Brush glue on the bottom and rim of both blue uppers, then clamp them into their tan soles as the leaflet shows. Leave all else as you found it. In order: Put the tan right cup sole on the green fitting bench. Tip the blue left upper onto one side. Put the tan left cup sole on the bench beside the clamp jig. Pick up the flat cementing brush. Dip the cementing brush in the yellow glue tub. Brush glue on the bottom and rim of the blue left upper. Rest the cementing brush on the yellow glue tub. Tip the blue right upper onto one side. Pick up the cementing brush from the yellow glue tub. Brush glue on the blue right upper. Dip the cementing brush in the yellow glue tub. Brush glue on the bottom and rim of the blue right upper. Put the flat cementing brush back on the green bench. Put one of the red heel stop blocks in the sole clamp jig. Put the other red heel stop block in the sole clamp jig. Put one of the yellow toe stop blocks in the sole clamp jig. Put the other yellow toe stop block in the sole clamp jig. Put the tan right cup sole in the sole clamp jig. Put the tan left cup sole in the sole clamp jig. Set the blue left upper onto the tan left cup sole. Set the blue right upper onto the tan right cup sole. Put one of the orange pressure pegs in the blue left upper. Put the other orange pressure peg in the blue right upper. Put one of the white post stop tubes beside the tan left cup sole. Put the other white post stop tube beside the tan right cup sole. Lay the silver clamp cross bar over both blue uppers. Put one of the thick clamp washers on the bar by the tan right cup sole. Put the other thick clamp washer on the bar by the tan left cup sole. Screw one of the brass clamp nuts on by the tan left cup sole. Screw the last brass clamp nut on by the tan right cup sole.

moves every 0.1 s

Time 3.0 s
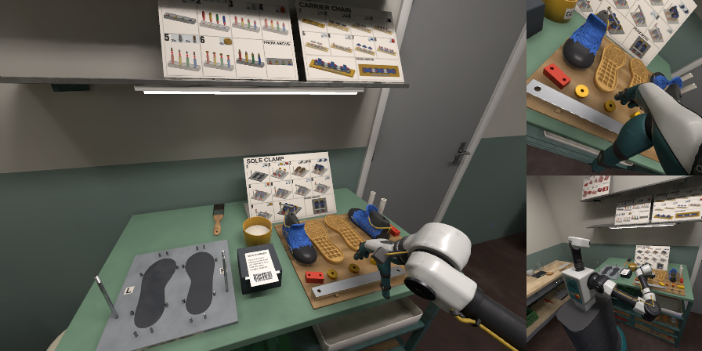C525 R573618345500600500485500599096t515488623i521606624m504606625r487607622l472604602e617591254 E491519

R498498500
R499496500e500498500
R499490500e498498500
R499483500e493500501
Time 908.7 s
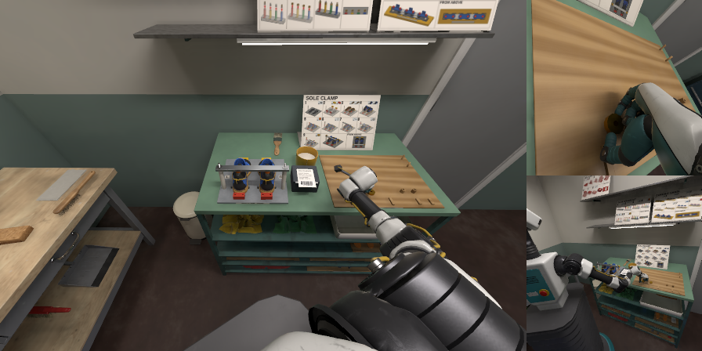C545 R602677395500600500565500576018t517522606i517567607m506543574r490540566l479539560e580611296 E470545

Rt500507499i501495498m500500497r500500497l500500497
Rt501507499i501494498l501500497
Rt501508498i501492497m500500497r500500497l501501497
Rm500500497r500500497
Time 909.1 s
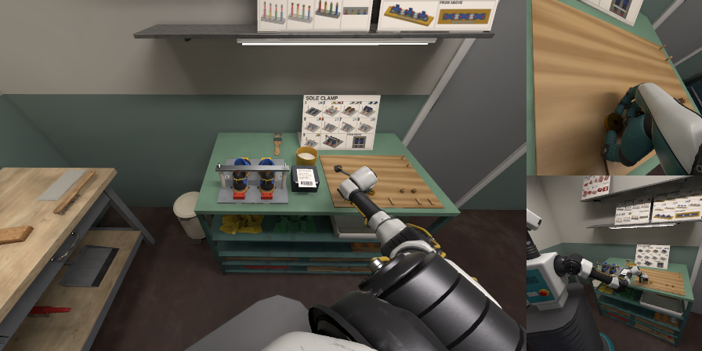C545 R602677395500600500565500576015t517525606i517567607m506544570r490540562l479540556e580611297 E470545

Rm500500497l500500498
Rm500500497r500500497l500500498
hold
R499497500m500500497r500501497l500501498
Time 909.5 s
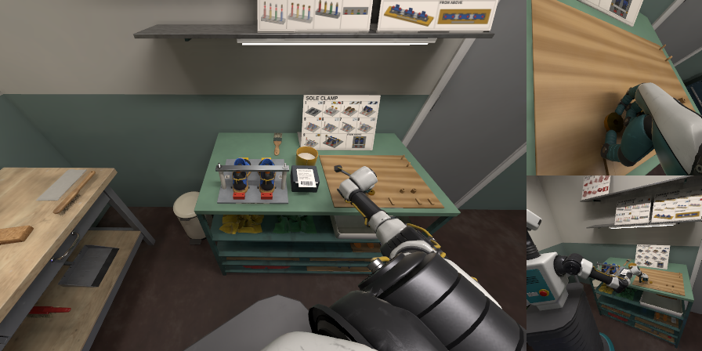C545 R602677395500600500565500576015t517525606i517567608m506544567r491540559l479540554e580611297 E470545

R497487502500497500500
R493477507500493499500t500505498m500500497l500501498
R484478518499485498500i501493498m500501498r499501498
R473487528498477498500t500504498i501494498m500501498
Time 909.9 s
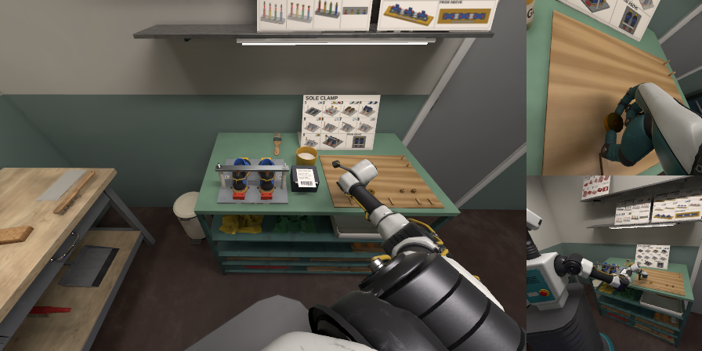C545 R597671400501600499553500585015t517525607i517567608m507544564r490541557l479541552e581609298 E470545

R462487537500470496500i501493498r499501499l500501499
R455481542502468494500t500505498i501492497r500502499
R451474540504470493500t500506498i502491497
R449469535505474493500i502491496
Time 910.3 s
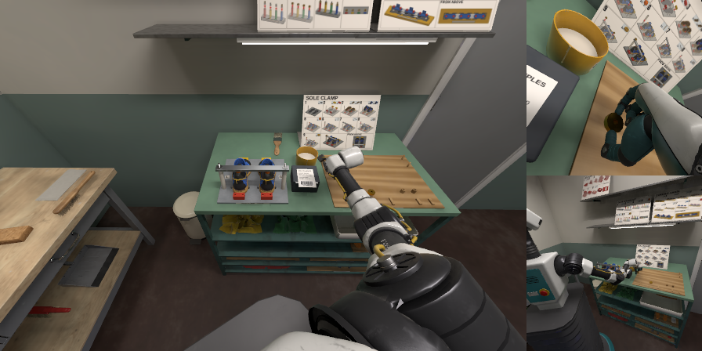C545 R579663417509600504512495599015t517525607i518567608m507545563r490543556l478542551e568609309 E470545

R447467526505478493500t500507497
R444466519504481493500
R440468511504483493500
R438470505503485494500
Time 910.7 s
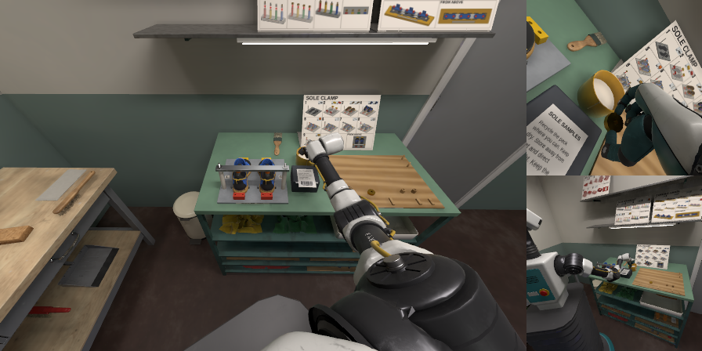C545 R556651425517598513484490598015t517525607i518567608m507545563r490543556l478542551e556609315 E470545

R437473498502487495500
R437475493501489496500
R436478487501491496500
R436479484500492497500
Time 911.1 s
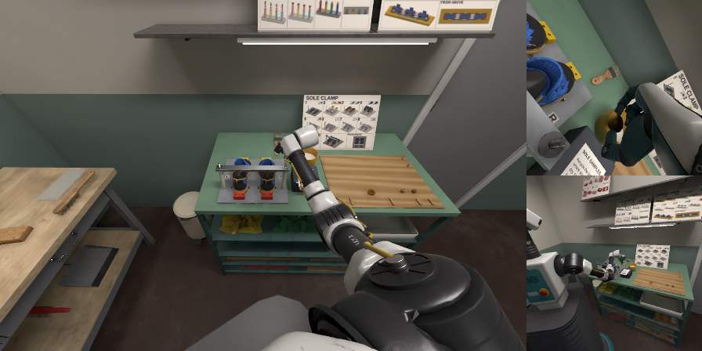C545 R530641422521596517469490594015t517525607i518567608m507545563r490543556l478542551e543613315 E470545

R436481480499492499500
R438482478498492500500
R438483478497492501500
R436484478496492502500
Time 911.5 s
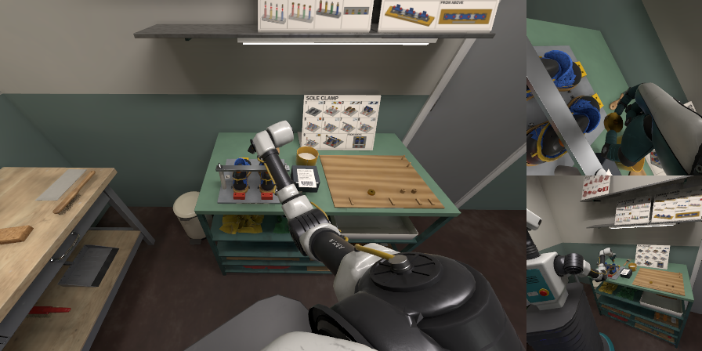C545 R503634414519597517458493590015t517525607i518567608m507545563r490543556l478542551e527616313 E470545

R436486480495491503500
R436488483494489504500
R435488487493486505500
R436487490492484506500
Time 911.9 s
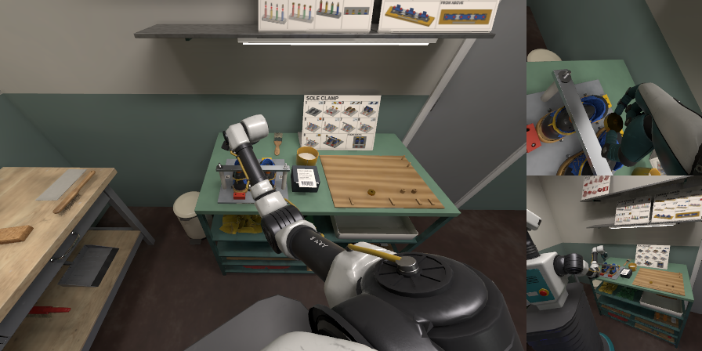C545 R476630408511599510443498582015t517525607i518567608m507545563r490543556l478542551e510612313 E470545

R436485492491482506500
R440486493491482506500
R452492493494486506500
R469500494496491505500
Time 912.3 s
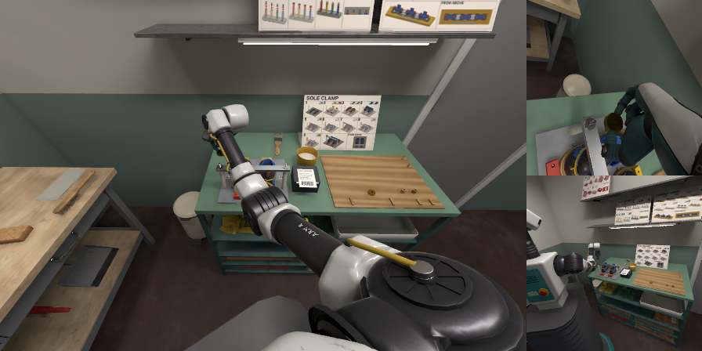C545 R454627405502600501426501568015t517525607i518567608m507545563r490543556l478542551e499599318 E470545

R486502496498495503500
R496499498
hold
hold
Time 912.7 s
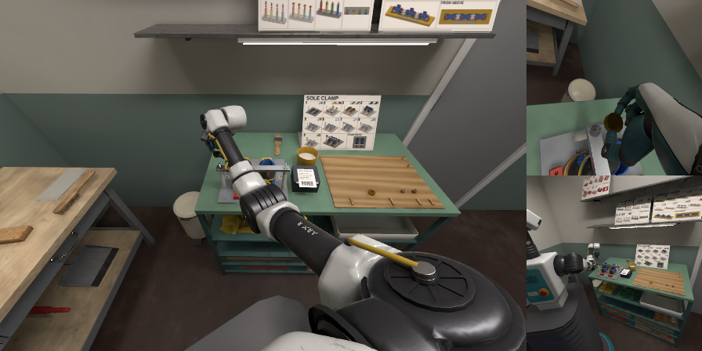C545 R451628405500600500424500565015t517525607i518567608m507545563r490543556l478542551e498597318 E470545

hold
R500508499501500499500
R501517499502500499500t502507497i501492497
R501520498
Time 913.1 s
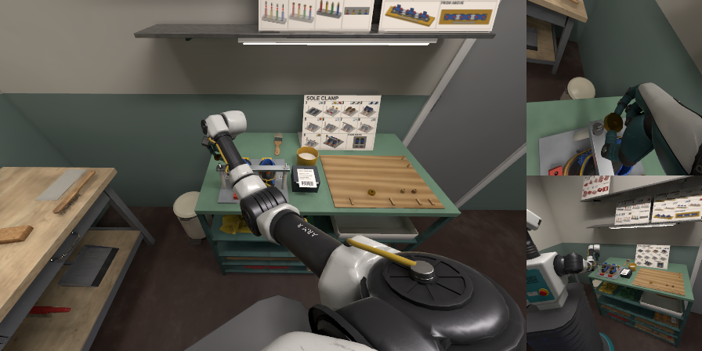C545 R452633405501600501424500565015t517525607i518567608m507545563r490543556l478542551e498599317 E470545

R501514498501500500500
R500507498
hold
hold
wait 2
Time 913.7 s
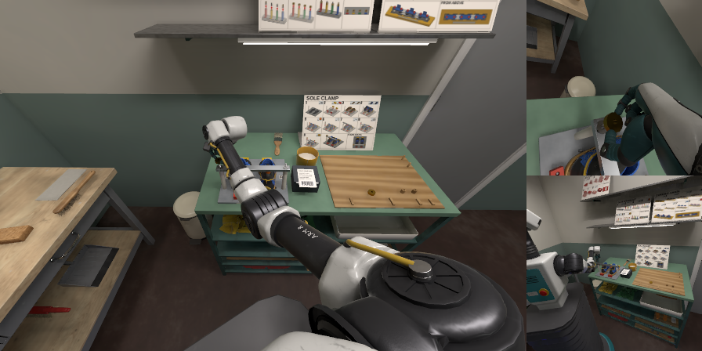C545 R452636405501600501424500565015t518525607i518567608m507545563r490543556l478542551e498601316 E470545

R500497498
hold
hold
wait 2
R500500498
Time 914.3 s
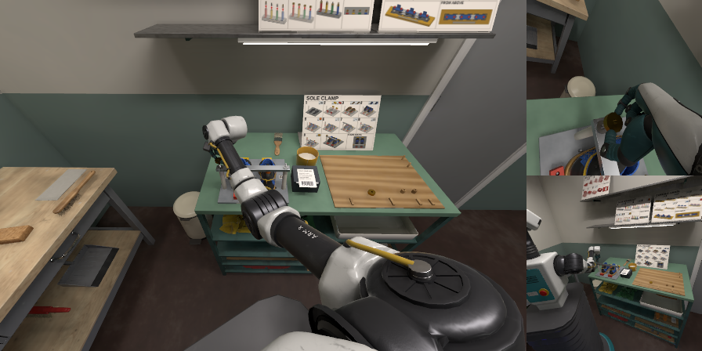C545 R452636405501600501424500565015t518525607i518567608m507545563r490543556l478542551e499601316 E470545

R500502498
R500504499
R500503499
R500503499
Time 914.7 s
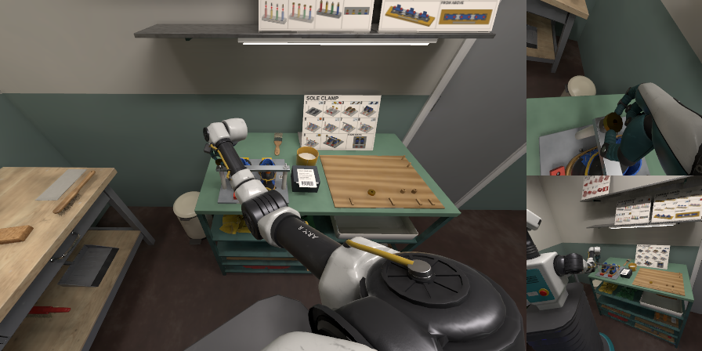C545 R452638405501600501424500565015t518525607i518567608m507545563r490543556l478542551e499601316 E470545

R500503498
R500503498
R499503498
R499503498
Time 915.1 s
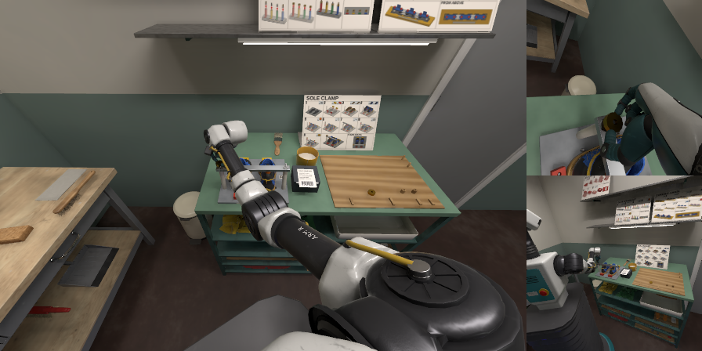C545 R452640405501600501424500565015t518525607i518567608m507545563r490543556l478542551e499601316 E470545

R499502498
R500498498
hold
hold
hold
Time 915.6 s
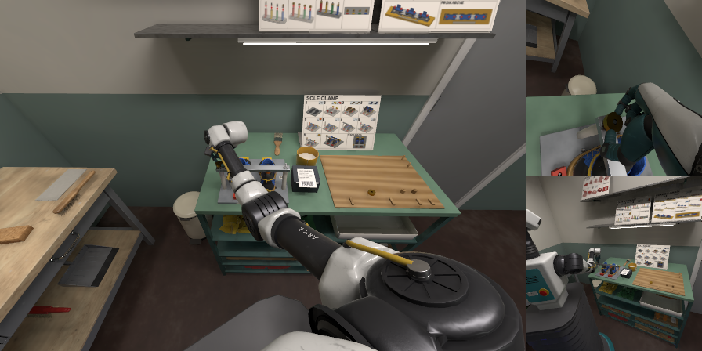C545 R452640404501600501424500565015t518526607i517567608m507545563r490543556l478542551e499602316 E470545

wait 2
Rt500507498i501492497
Rt500503499i500498499m500500501r500500501l500500501
Rt501497500i500505500m500500502r500499502l500499502
R500498499t499497500i502505500m500500503r500499503
Rt494498500i506503500m500500503l501499502
Rt489501500i511499500r500500502
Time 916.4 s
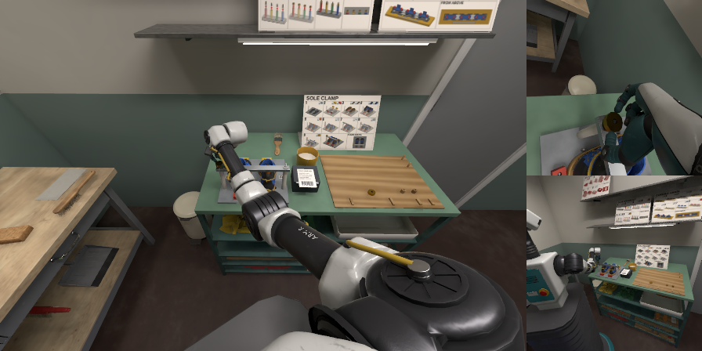C545 R452640405501600501424500565020t515523607i521572608m506545566r490542559l478541553e499602316 E470545

Rt487503500i512496500m500500502l501500502
Rt491503500i508495500r500500501
Rt497505499i502493499m500500502r500500501
Rt503509499i497491498
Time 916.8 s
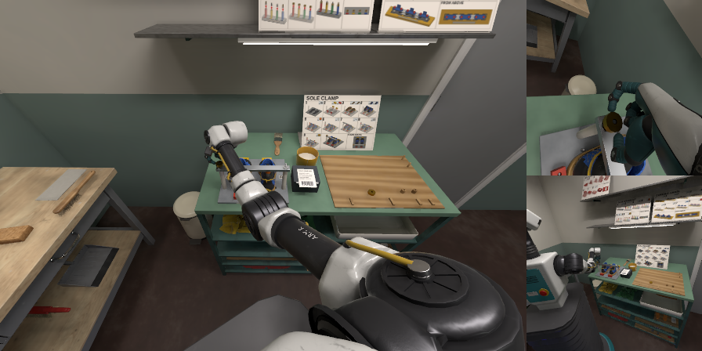C545 R452640405501600501424500565012t505528606i531565608m506544568r490542560l479541555e499602316 E470545

Rt505510498i495490497r500500501
Rt506506499i495493498
Rt506505499l500500501
Rt507505498i495494497
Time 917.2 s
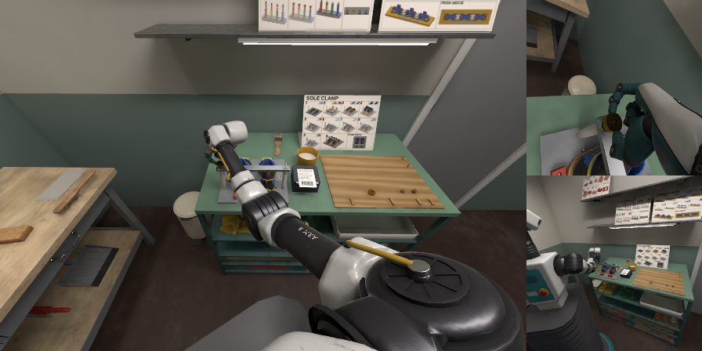C545 R452640405501600502424500565009t507530607i528564609m506545569r490542561l479541555e499602316 E470545

Rt508505498i495494497m500500501
Rt508504497i494494496
Rt509504497i494494496
Rt508505497i494493496
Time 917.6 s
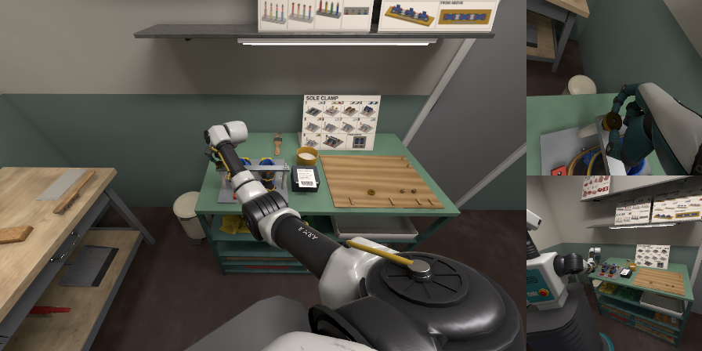C545 R452640405501600501424500565012t514529607i523567609m506545570r490542561l478541556e499602316 E470545

Rt507505497i495492497
Rt506506497
Rt502497499i498501499
Rt501496499i499504499r500500501
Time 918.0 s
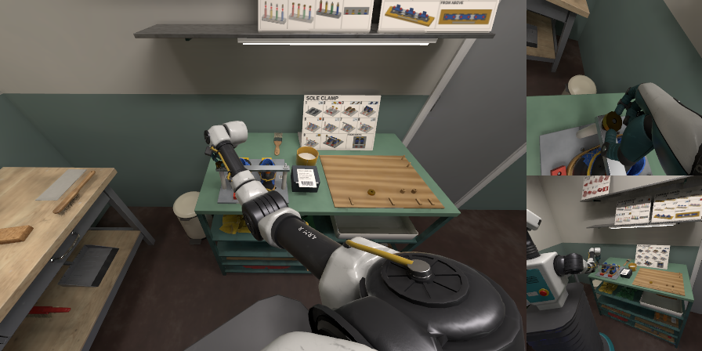C545 R452640405501600501424500565016t518526607i518568608m506545570r490542561l478541556e499601316 E470545

Rt500496500i500505500
Rt496498500i504503500
Rt491500500i509500500
Rt487502500i512497500
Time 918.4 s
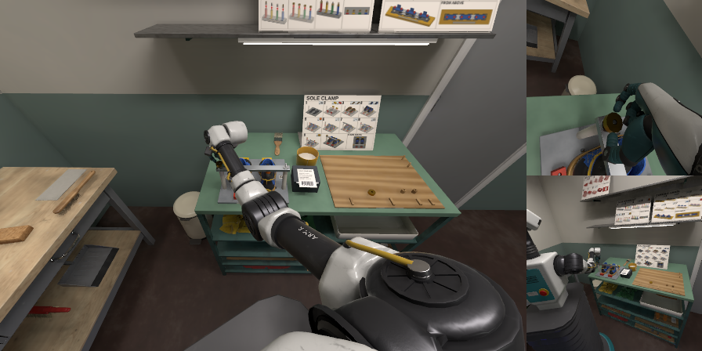C545 R452640405501600501424500565020t512523606i524571608m506545570r490542562l478541556e499602316 E470545

Rt489503500i511496500
Rt495505500i505494500
Rt502508499i499492498
Rt505510498i495490497
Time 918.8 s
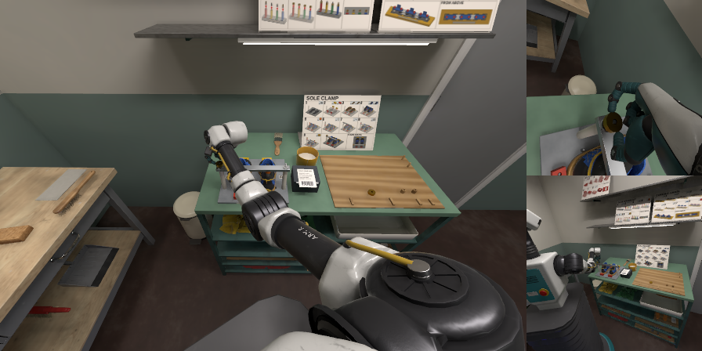C545 R452640405501600501424500565010t506530606i530564607m506545570r490542562l478541556e499602316 E470545

Rt506507499i495492498
Rt506505499
Ri495494497
Rt507505498i495494497
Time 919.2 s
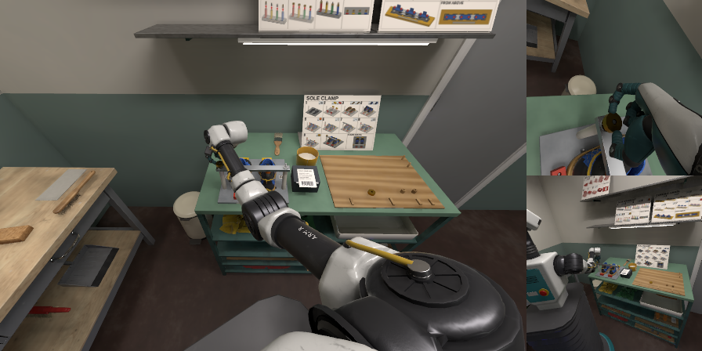C545 R452640405501600501424500565010t508530607i528564609m506545570r490542562l478541556e499601316 E470545

Rt508505497i494494496
Rt509504497i494494497
Ri494493496
Rt507505497i494492497
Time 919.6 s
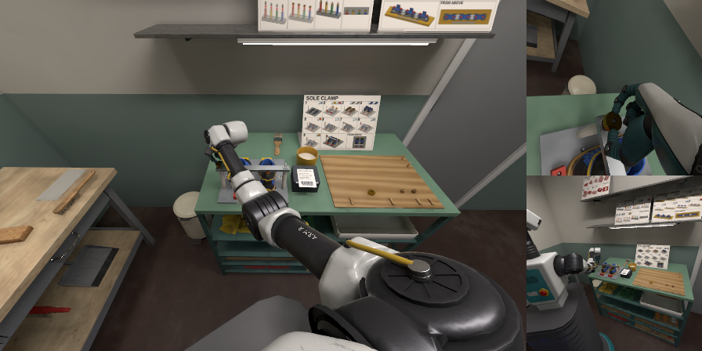C545 R452640405501600501424500565013t515528607i522567609m506545570r490542562l478541556e499602316 E470545

Rt506506497
Rt502498499i497500499
Rt501497499i499503499
Rt501496499i500505499
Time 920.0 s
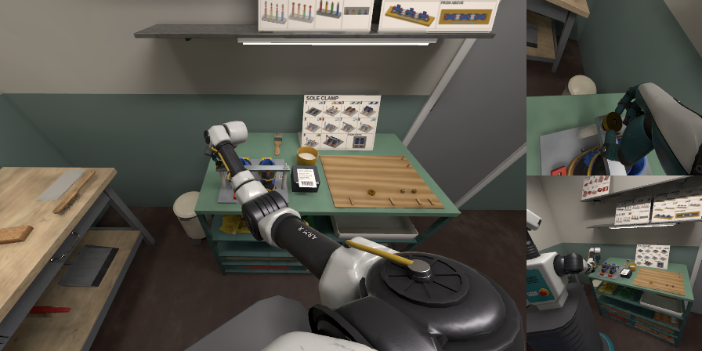C545 R452640405501600501424500565017t518525607i517569608m506545570r490542562l478541556e499601316 E470545

Rt498497500i502504500
Rt493499500i507501500
Rt488501500i511498500
Rt487503500i512496500
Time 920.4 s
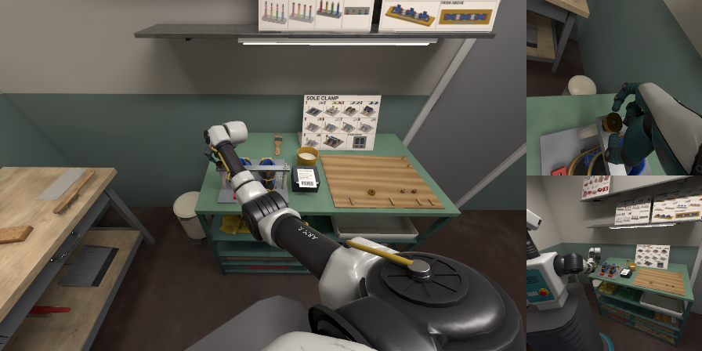C545 R452640405501600501424500565019t509524606i526570608m506545570r490542562l478541556e499602316 E470545

Rt492504500i507495500
Rt499506499i501493499
Rt504509499i496491498
Rt506510498i495491497
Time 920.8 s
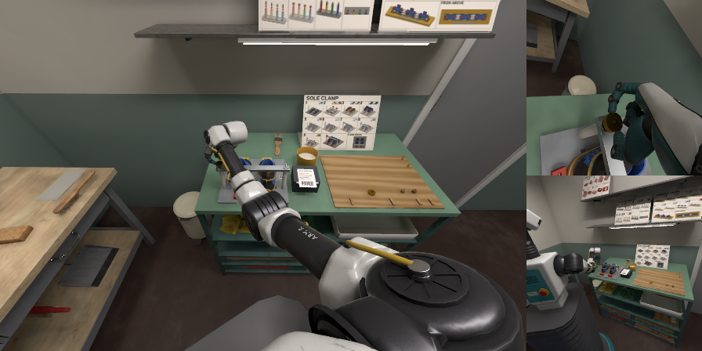C545 R452640405501600501424500565009t506530606i530564608m506545570r490542562l478541556e499602316 E470545

Rt506506499i496493498
Rt507505499i496494498
Rt508504498i495494497
Rt508505498i494494497
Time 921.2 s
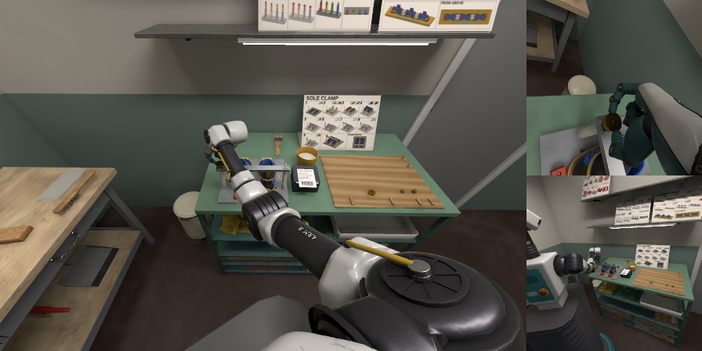C545 R452640405501600502424500565010t509530607i528565609m506545570r490542562l478541556e499601316 E470545

Rt508504497i494494496
Rt508505497i494493496
Rt507505497i494492496
Rt506505497
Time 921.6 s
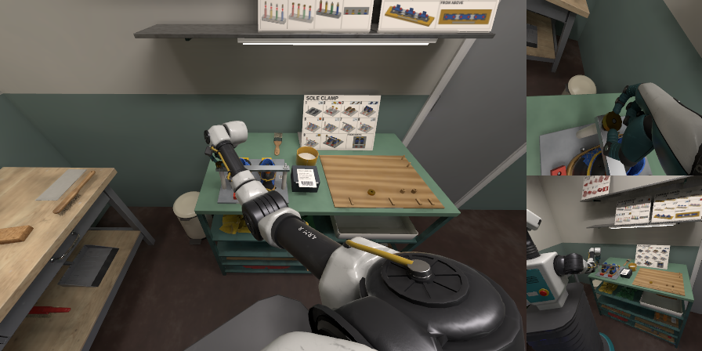C545 R452640405501600501424500565013t516528607i520567609m506545570r490542562l478541556e499601316 E470545

Rt505506497i497492497
Rt502497499i498501499
Rt501496500i499505500
Ri501505500
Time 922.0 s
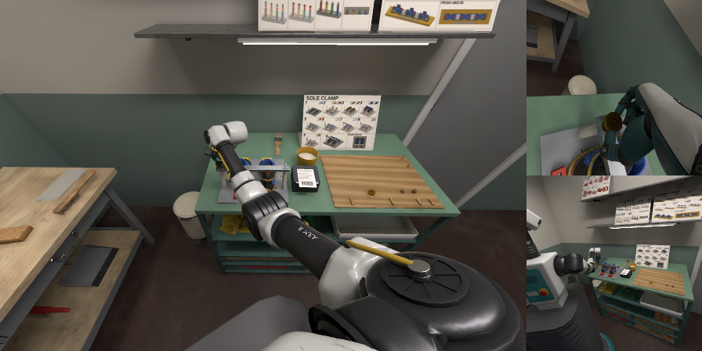C545 R452640405501600501424500565018t518524607i517570608m506545570r490542562l478541556e499601316 E470545

Rt495498500i505503500
Rt490500500i510499500
Rt487502500i513496500
Rt490503500i510495500
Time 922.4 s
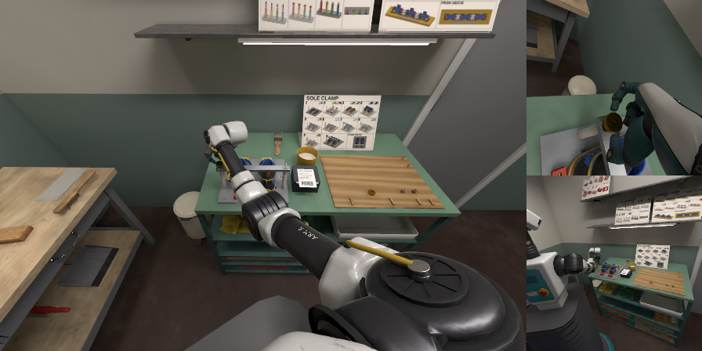C545 R452640405501600501424500565018t507524607i529569608m506545570r490542562l478541556e499602316 E470545

Rt496505499i503494499
Rt502508499i497492498
Rt505510498i495490497
Rt506507499i496493498
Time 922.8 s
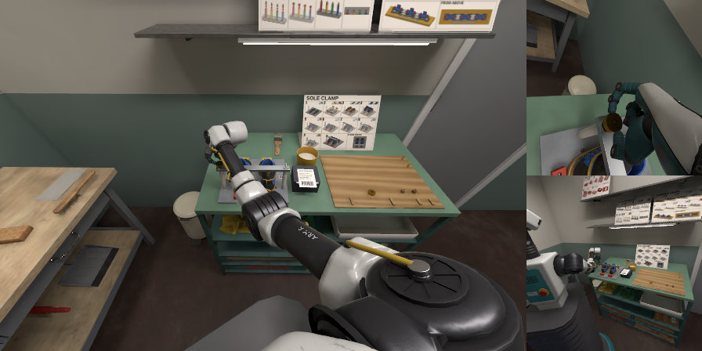C545 R452640405501600501424500565009t506530606i530564608m506545570r490542562l478541556e499602316 E470545

Ri496494498
Rt507505498i495494497
Rt507505498i494494497
Rt508505497i493494496
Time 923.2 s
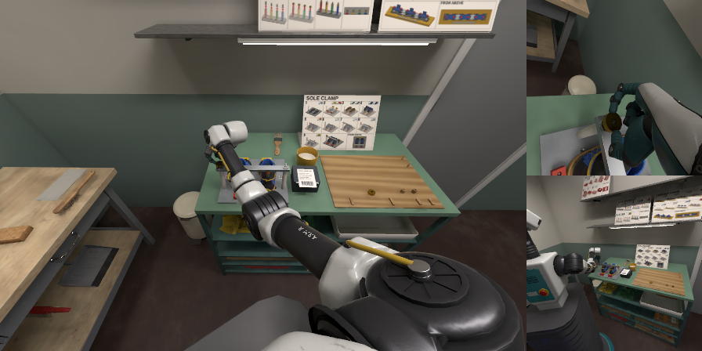C545 R452640405501600501424500565011t510529607i527566609m506545570r490542562l478541556e499602316 E470545

Rt508505497i493493496
Rt508505497i494492496
Rt507505496i496492496
Rt506506497
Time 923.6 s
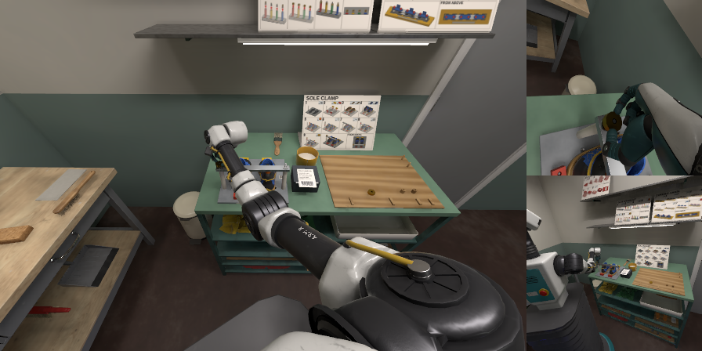C545 R452640405501600501424500565013t517528607i519567609m506545570r490542562l478541556e499601316 E470545

Rt502498499i498500499
Rt501496500i499504500
Rt500496500i499505500
R499498498t497497500i503504500
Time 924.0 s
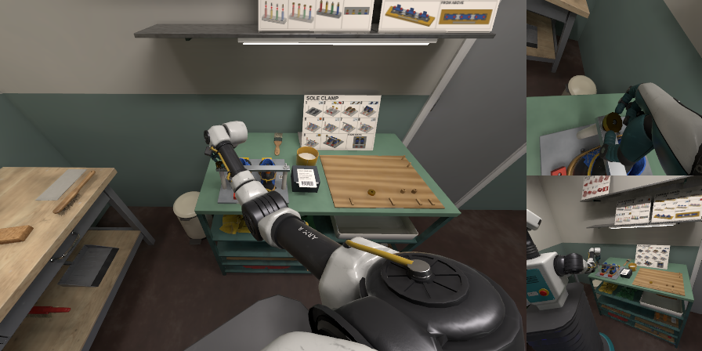C545 R452640405501600501424500565019t518523607i518571608m506545570r490542562l478541556e499602316 E470545

Rt492500500i508500500
Rt487502500i512497500
Rt488503500i512496500
Rt493504500i506495500
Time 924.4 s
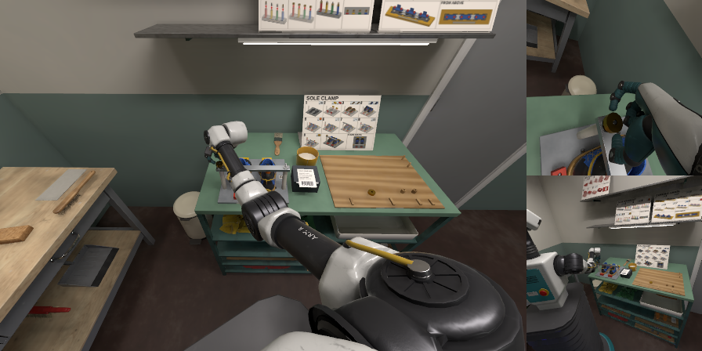C545 R452640405501600501424500565016t505525607i531569608m506545570r490542562l478541556e499602316 E470545

Rt500507499i499493498
Rt505510498i495490497
Rt507508499i495491498
Ri496493498
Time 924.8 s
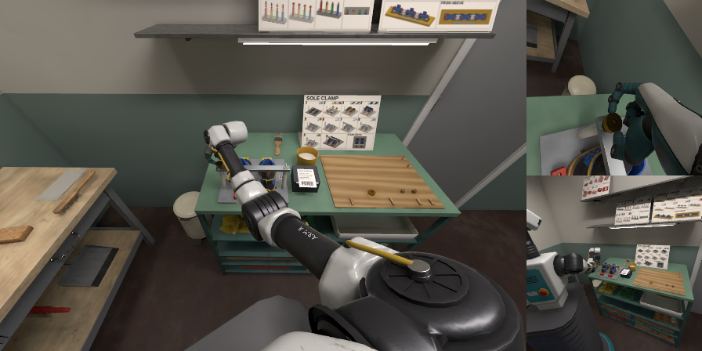C545 R452640405501600502424499565010t506530607i530564608m506545570r490542562l478541556e499602316 E470545

Rt507505498i495494497
Rt507505497
Rt508505497i494494496
Rt508505497i493493496
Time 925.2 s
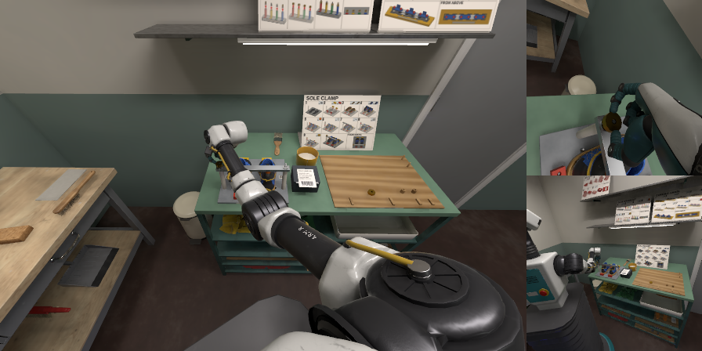C545 R452640405501600501424500565012t511529607i526567609m506545570r490542562l478541556e499601316 E470545

Rt508505497
Rt508505496i495492496
Rt506506497i496492497
Rt503498499i497500499
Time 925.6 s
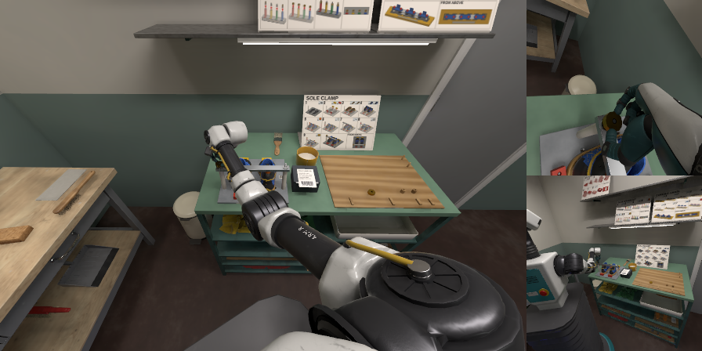C545 R452640405501600501424500565014t518527607i518567608m506545570r490542562l478541556e499601316 E470545

Rt501497500i498502500
Rt501496500i500505500
Rt499497500i502504500
Rt494499500i506502500
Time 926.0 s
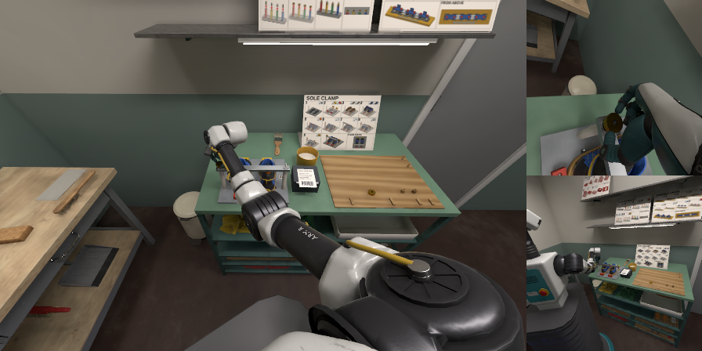C545 R452640405501600501424500565020t518523607i519571608m506545570r490542562l478541556e499602316 E470545

Rt489501500i511498500
Rt487503500i512496500
Rt491503500i508495500
Rt498506499i502494499
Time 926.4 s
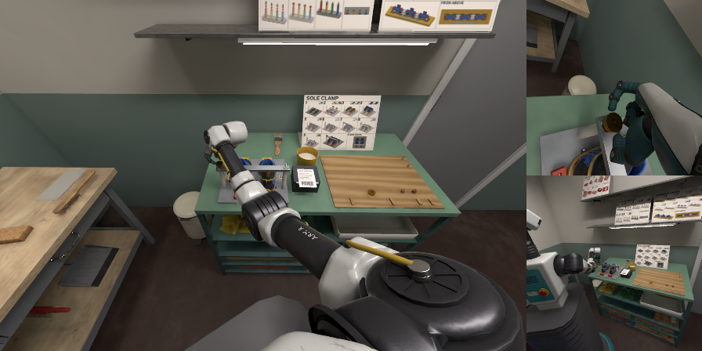C545 R452640405501600501424500565015t504526607i531567608m506545570r490542562l478541556e499602316 E470545

Rt503509499i496491498
Rt505510498i495490497
Rt506506499i496493498
Ri496494497
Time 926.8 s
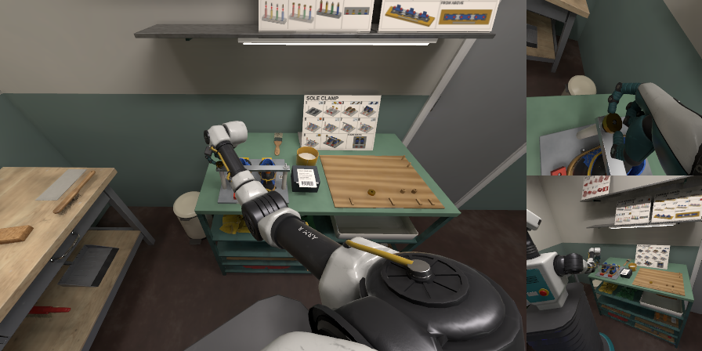C545 R452640405501600502424500565010t506529607i530564609m506545570r490542562l478541556e499602316 E470545

Rt508505498i495494497
Rt508505497i494494496
Rt508505497i493494496
Rt508505497i493493496
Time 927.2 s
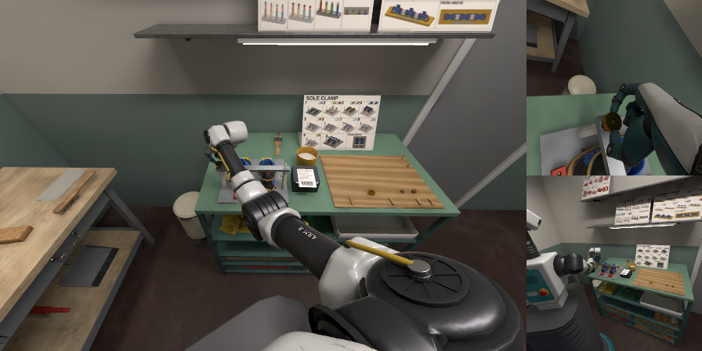C545 R452640405501600501424500565012t512529608i524567609m506545570r490542562l478541556e499601316 E470545

Rt508505496i494492496
Ri496492496
Rt505506497
Rt501498500i498501500
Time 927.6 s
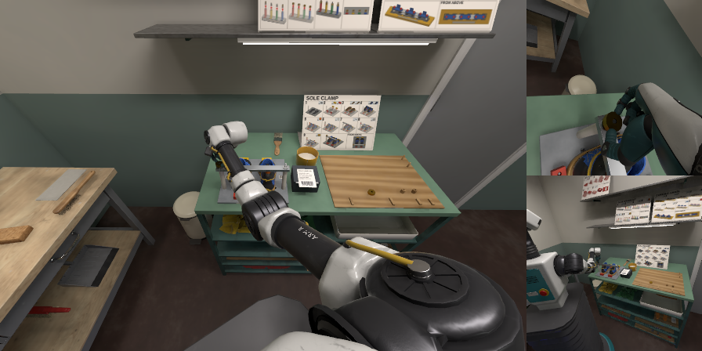C545 R452641405501600501424500565014t518527607i518567608m506545570r490542562l478541556e499602316 E470545

Rt501496500i499504500
R499498498t500496500i500505500
Rt496498500i504503500
Rt491500500i509500500
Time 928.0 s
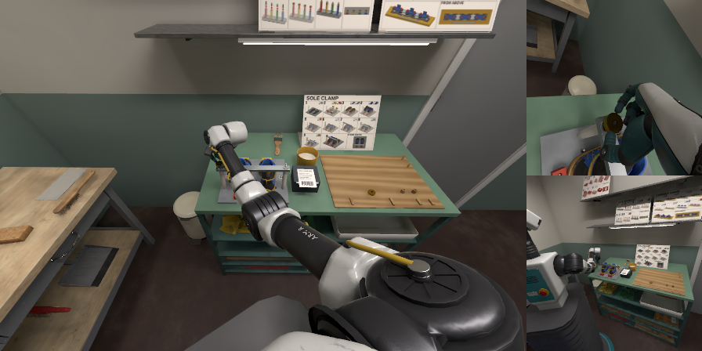C545 R452641405501600501424500565020t516523607i520571608m506545570r490542562l478541556e499602316 E470545

Rt487502500i512497500
Rt489503500i511496500
Rt495504499i505494499
Rt501508499i498492498
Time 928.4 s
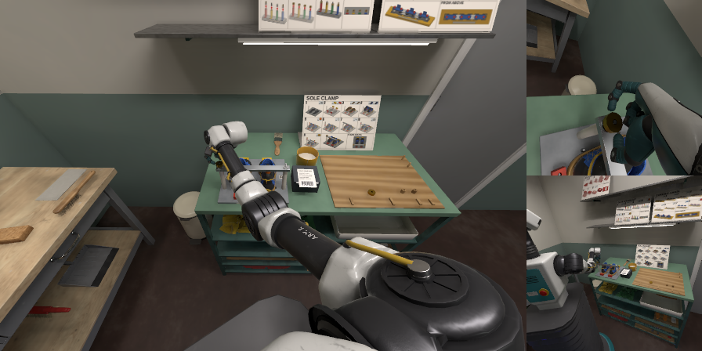C545 R452641405501600501424500565014t505527606i532566608m506545570r490542562l478541556e499602316 E470545

Rt505510498i495490497
Rt506508499i495492498
Rt506506499
Rt507505498i495494497
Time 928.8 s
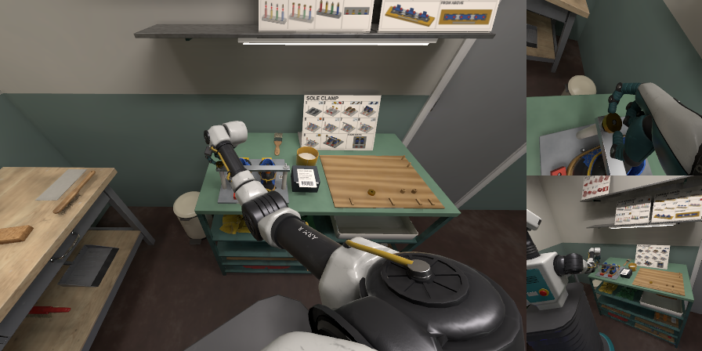C545 R452640405501600502424499565010t507529607i529564609m506545570r490542562l478541556e499602316 E470545

Rt507505498i494494497
Rt508505497i493494496
Rt509505497i494493496
Rt508505497i494492496
